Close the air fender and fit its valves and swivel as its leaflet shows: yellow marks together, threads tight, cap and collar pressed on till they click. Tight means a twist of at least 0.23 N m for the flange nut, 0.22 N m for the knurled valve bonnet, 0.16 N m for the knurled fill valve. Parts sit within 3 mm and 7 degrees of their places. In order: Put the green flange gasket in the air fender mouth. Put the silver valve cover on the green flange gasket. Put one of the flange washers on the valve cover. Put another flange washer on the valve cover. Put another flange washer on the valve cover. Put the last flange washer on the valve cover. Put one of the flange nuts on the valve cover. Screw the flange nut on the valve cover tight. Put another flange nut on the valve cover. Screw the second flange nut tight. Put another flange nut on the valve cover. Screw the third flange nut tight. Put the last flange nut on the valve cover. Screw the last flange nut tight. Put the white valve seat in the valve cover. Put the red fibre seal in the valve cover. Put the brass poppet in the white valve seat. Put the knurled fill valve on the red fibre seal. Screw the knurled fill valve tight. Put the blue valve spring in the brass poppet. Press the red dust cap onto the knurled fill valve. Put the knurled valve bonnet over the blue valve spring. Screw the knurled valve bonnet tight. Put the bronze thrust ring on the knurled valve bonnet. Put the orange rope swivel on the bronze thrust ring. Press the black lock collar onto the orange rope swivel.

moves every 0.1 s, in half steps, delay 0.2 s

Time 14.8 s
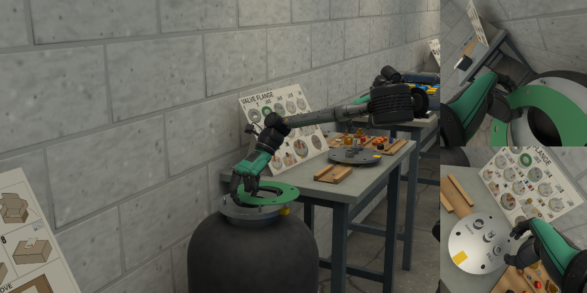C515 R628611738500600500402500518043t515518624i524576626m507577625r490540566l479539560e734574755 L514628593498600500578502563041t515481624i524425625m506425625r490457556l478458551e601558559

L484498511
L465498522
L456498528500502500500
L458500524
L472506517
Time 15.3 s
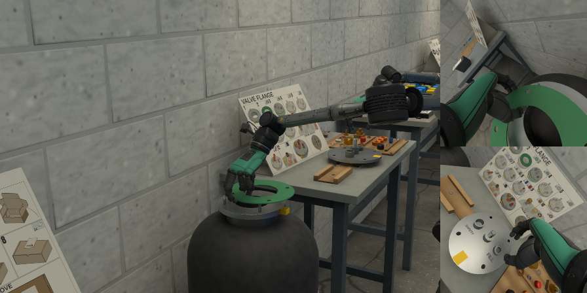C515 R628611738500600500402500518043t515518624i524576626m507577625r490540566l479539560e734574755 L509628596498600500578502563041t515481624i524425625m506425625r490457556l478458551e599558564

L488514508
L498520502
L500522498
L500522500
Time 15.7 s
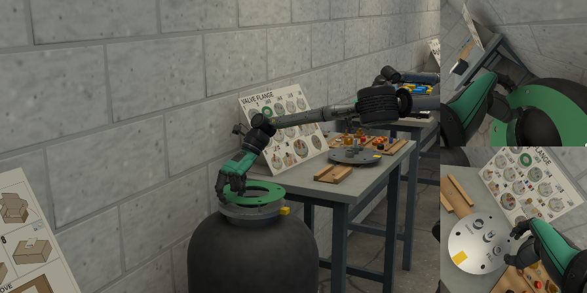C515 R628611738500600500402500518043t515518624i524576626m507577625r490540566l479539560e734574755 L504630599498600499578502562041t515481624i524425625m506425625r490457556l478458551e597560572

L500520500
L500512500
L502506498
L502502500
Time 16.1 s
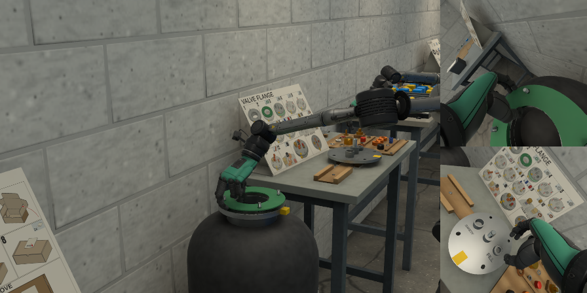C515 R628611738500600500402500518043t515518624i524576626m507577625r490540566l479539560e734574755 L504634599498600499578502562041t515481624i524425625m506425625r490457556l478458551e596562573

hold
hold
hold
hold
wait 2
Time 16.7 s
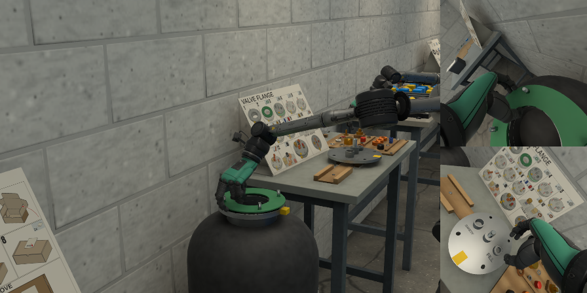C515 R628611738500600500402500518043t515518624i524576626m507577625r490540566l479539560e734574755 L504635599498600499578502562041t515481624i524425625m506425625r490457556l478458551e596563573

hold
L500498498
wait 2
L502498500
Lt501483497i499508499m499508499
Lt500494500i500503500m500503500
Lt500501500i500499500m500499500
L500498500500500500500t500501500i500499500
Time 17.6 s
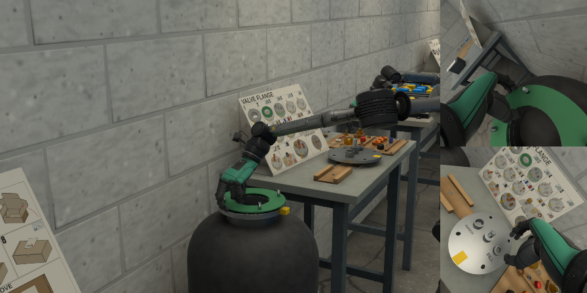C515 R628611738500600500402500518043t515518624i524576626m507577625r490540566l479539560e734574755 L504635599498600499578502562042t515481624i524425625m506425625r490457556l478458551e596563573

Lt500501500i500498500m500498500
Lt500501500i500497500m500497500
Lt500505500i500494500m500494500r500501501l500501501
Li500495500m500496500r500501502
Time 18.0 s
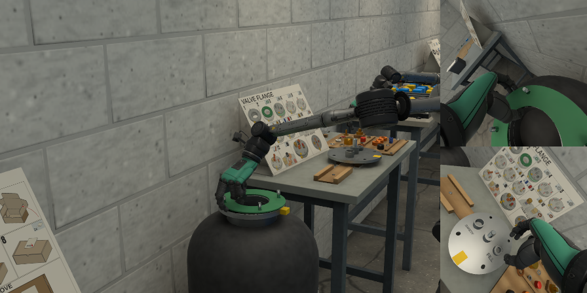C515 R628611738500600500402500518043t515518624i524576626m507577625r490540566l479539560e734574755 L504635599498600499578502562046t515484625i524423625m506423625r490457556l478458551e596563573

Lm500497500r500502506l501502505
Lr500501504l501501504
L500498500r500501507l501502504
L500482500l500500504
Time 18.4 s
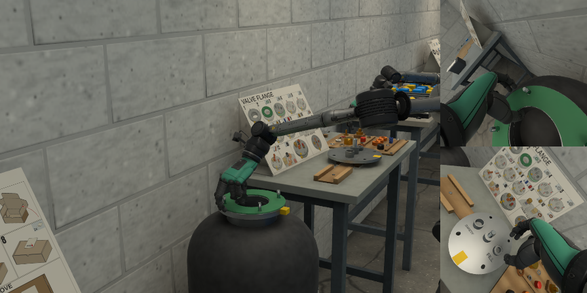C515 R628611738500600500402500518043t515518624i524576626m507577625r490540566l479539560e734574755 L504635599498600499578502562055t515488625i524418625m506418625r490458558l478460553e596563573

L500464500r500501504e501478496
L502446498l500500502
L502440500l501500501
L500450500
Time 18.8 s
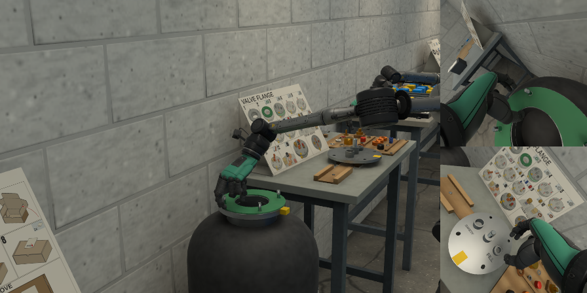C515 R628611738500600500402500518043t515518624i524576626m507577625r490540566l479539560e734574755 L504632599498600499578502562056t515489625i524418625m506418625r490460565l478461558e597561572

L500466500
L500480500
L500488500
hold
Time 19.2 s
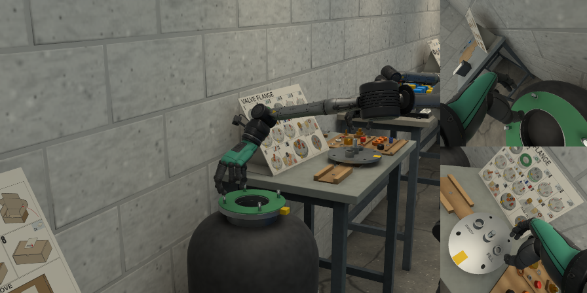C515 R628611738500600500402500518043t515518624i524576626m507577625r490540566l479539560e734574755 L504622599498600499578502562056t515489625i524418625m506418625r490460566l479461559e597557571

hold
L500498500
hold
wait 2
L520496510500508500500t500495500i500505500m500505500
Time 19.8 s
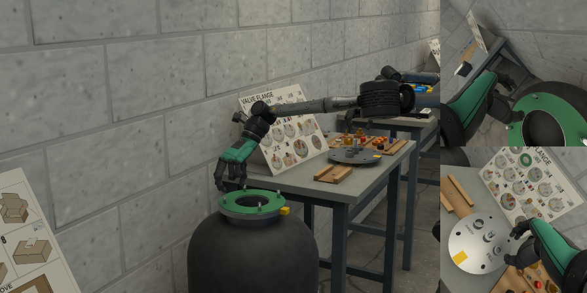C515 R628611738500600500402500518043t515518624i524576626m507577625r490540566l479539560e734574755 L504620599498600499578502562056t515489625i524418625m506418625r490460566l479461559e597557570

L543494521500520500500
L569490532500532500500t500495500i500505500m500505500
L588488542500540500500t500495500i499503500e533486427
L598486550500544500500t501482497i499509499m500508498r500499498l500500498
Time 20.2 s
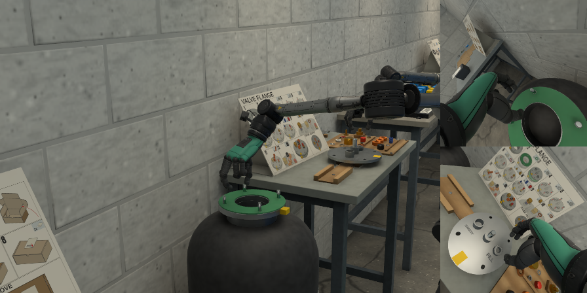C515 R628611738500600500402500518043t515518624i524576626m507577625r490540566l479539560e734574755 L510619602498600499584502555048t515485625i524422625m506422625r490460566l479461559e599556566

L604486553500546500500t500497500i500502500m500502500r500500501l500500501
L604486553498548498500t500503500i500498500m500499500r500500501l500500501
L603486555498548498500t499509501m500496501
L600488559500548498500
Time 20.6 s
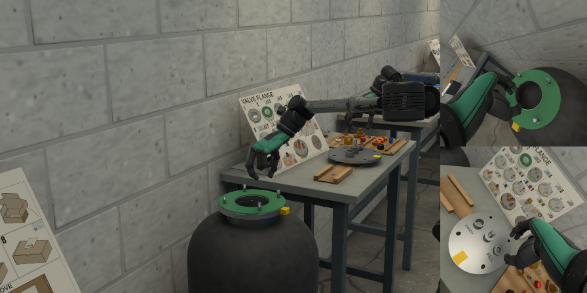C515 R628611738500600500402500518043t515518624i524576626m507577625r490540566l479539560e734574755 L530617612497600500597503526033t516475624i524427625m506427625r490460565l479461559e605554552

L600488563500548498500
L595490568500548498500e509498487
L591492573498546498500e500492500
L586492580498546498500e489490512
